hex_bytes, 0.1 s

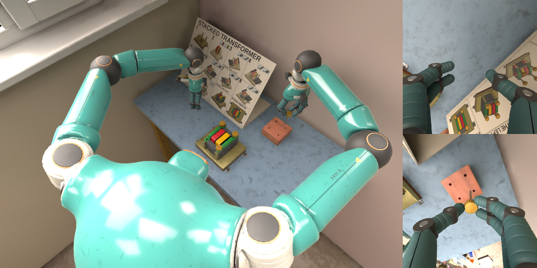R 282 765 576, 0 100 0, 96 0 27, 15, tips 0 -17 146, 12 15 147, -12 16 147. L -61 839 710, 0 100 0, 20 0 98, 49, tips 0 34 146, 12 -32 147, -12 -32 147. Base. Camera 916, -5 84 54, 100 6 0

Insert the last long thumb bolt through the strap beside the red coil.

8377047B87FE800685FF58008008008007F37FB8008008008008008008008008009C5800800800800800800800800800800800800
